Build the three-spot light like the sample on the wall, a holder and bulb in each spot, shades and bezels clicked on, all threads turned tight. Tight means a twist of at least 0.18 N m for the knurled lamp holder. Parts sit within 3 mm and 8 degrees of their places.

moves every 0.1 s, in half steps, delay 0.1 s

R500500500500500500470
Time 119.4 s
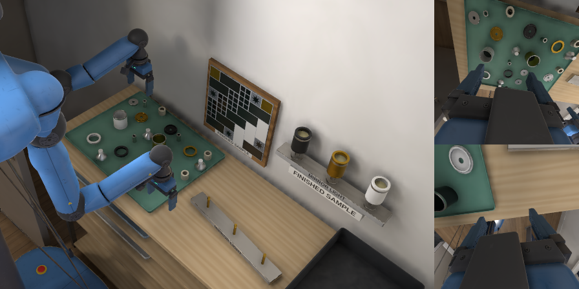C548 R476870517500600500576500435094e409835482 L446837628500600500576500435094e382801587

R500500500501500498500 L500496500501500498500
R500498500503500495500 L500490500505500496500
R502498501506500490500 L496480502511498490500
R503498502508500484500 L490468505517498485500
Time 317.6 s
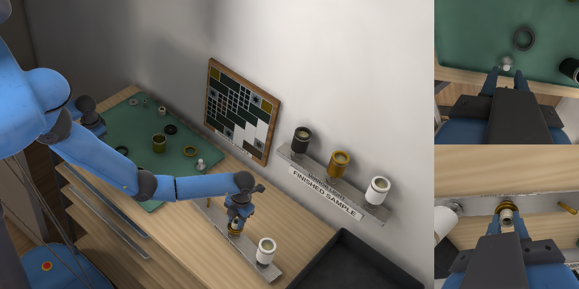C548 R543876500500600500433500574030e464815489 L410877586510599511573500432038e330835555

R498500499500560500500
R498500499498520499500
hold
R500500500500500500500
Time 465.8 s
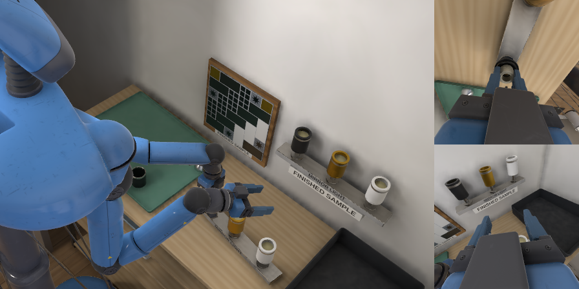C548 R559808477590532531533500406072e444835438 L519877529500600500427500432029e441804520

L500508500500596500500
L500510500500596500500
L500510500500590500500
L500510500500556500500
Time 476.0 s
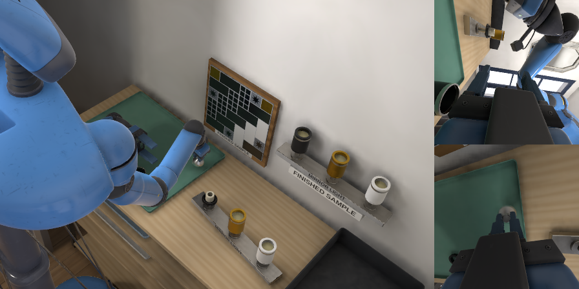C548 R508879579509594532572516433017e471821486 L467856559574499433499400500071e384833532

R473478476525500528500
R471482474525500528500
R470482473527500529500
R471482472527500529500
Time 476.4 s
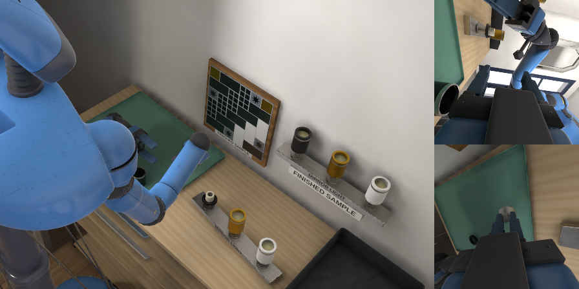C548 R501874573490586550566543439017e470827474 L467856559574499433499400500071e384833532

R472480473525500528500
R472480473525498528500
R471480472525498528500
R473480471525500528500
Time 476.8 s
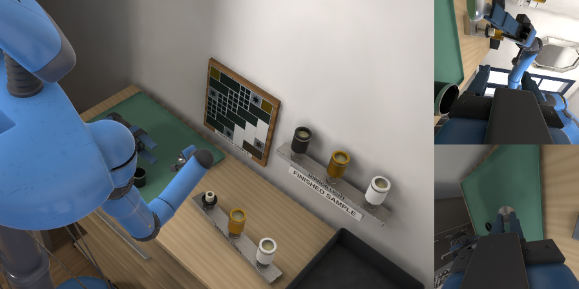C548 R495870567472571565554567450017e467832463 L467856559574499433499400500071e384833532

R473478471525500528500
R473478471525500528500
R473478471527500529500
R475478469527500529500
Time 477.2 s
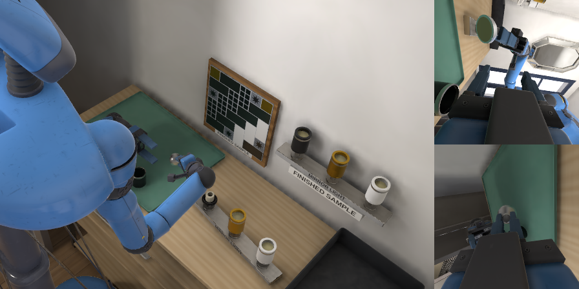C548 R489865561460550577538585465017e463834453 L467856559574499433499400500071e384833532

R475478469525500528500
R475476469525500528500
R475478469525500528500
R476480470523498527500
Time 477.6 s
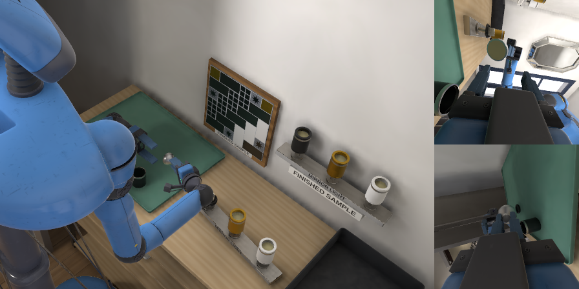C548 R483860554452524584519597483017e458835446 L467856559574499433499400500071e384833532

R481480474521498523500
R486486481515500517500
R490492489510500511500
R496496495
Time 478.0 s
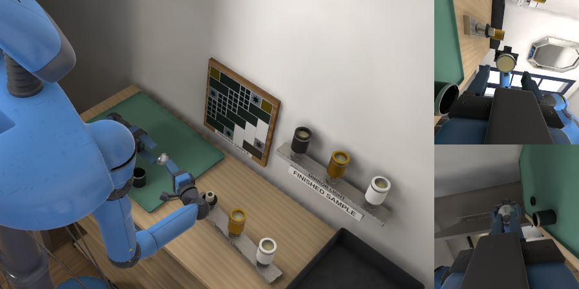C548 R479857549449503586502600498017e455835443 L467856559574499433499400500071e384833532

R499498497502500501500
hold
hold
L510500492
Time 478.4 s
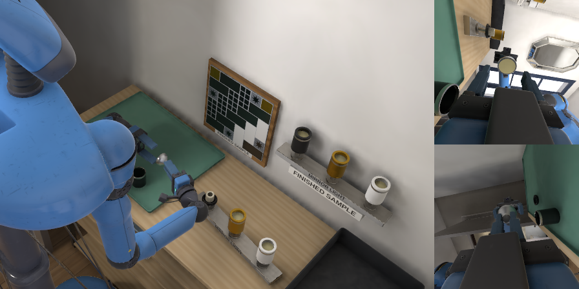C548 R479856548449500586500600500017e454835442 L467856559574499433499400500071e384833532

L520500484
L527498477500502500500
L531498475
L527498480
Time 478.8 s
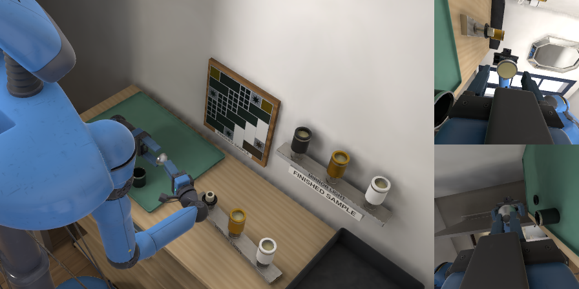C548 R479856548449500586500600500017e454835442 L472856555574499432499400500071e385833532

L519500486
L507500493
hold
hold
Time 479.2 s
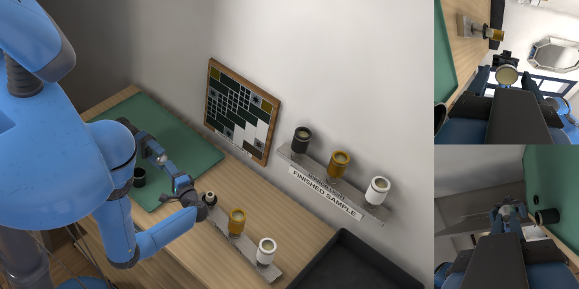C548 R479856548449500586500600500017e454835442 L475856552574499432499400500071e386833531

L500500500502502501472
hold
L500500500500500500500
hold
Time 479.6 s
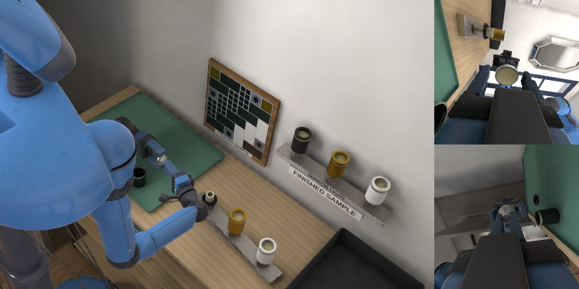C548 R479856548449500586500600500017e454835442 L475856552573500432500400500064e386833531

hold
hold
L500500500
L500500500500500500494
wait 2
R500498500500500500525
hold
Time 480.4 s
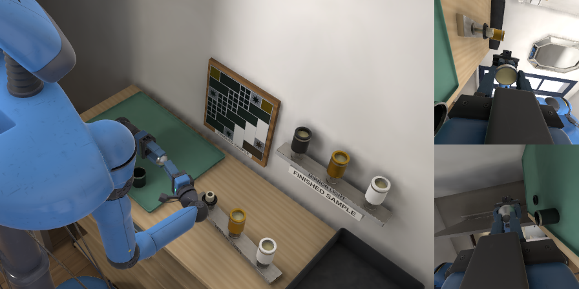C548 R479856548449500586500600500017e454835442 L475856552573500432500400500047e386833531

hold
hold
hold
hold
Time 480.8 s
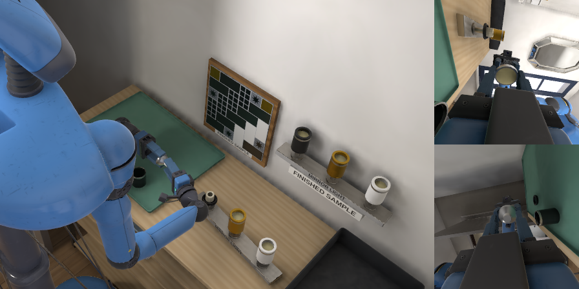C548 R479856548449500586500600500042e454835442 L475856552573500432500400500047e386833531

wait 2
R508500491 L494500506502500501500
R520500480 L488500511505502503500
R535498468497506493500 L496498507513506506500
R546496461493510486500 L511498498521508509500
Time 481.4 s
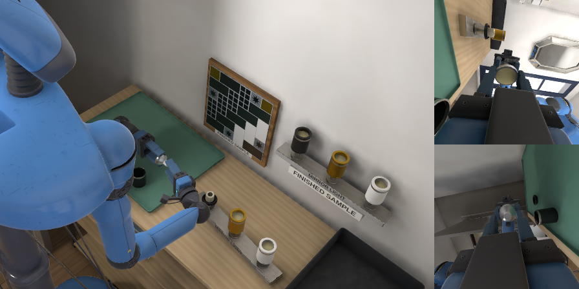C548 R481856546449500586500600500042e454835442 L474856553573502432501400498047e386833531

R550490459488516478500 L526498486526510512500
R550482459486520474500 L536498478529512514500
R550474459485522471500 L538498474531514515500
R549472460485522471500 L537500476532514516500
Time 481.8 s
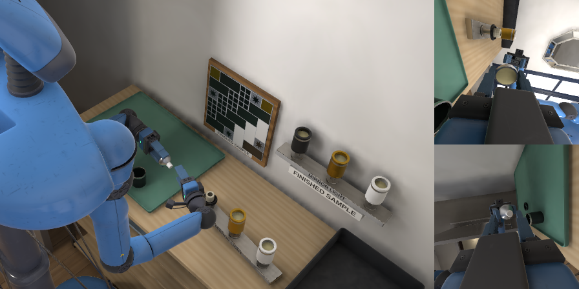C548 R492854537461515591515598491042e449835438 L479856551566521428508402479047e389832532

R551472461484522473500 L536500478532514516500
R551470461484522473500 L537500479532514513500
R549470460485520471500 L536500478532512513500
R552470460485520471500 L536498478531512515500
